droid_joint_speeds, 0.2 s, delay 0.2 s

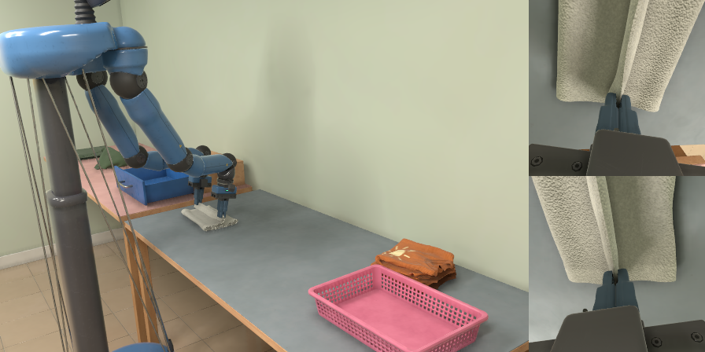R joints -29 29 52 6 -92 -62, 485 33 51, -21 0 -98, 98 1 -21, 5. L joints 6 16 72 -1 -100 -96, 485 262 51, -21 0 -98, -98 0 21, 4. Torso joints 789. Base. Camera -452 -1856 759, 51 82 -25, 84 -54 -6

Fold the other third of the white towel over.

[0.02, 0.11, -0.27, 0.00, 0.16, -0.03, 1.00, 0.00, 0.07, -0.18, 0.00, 0.11, 0.01, 1.00, 0.000, 0.000, 0.000, 0.00]
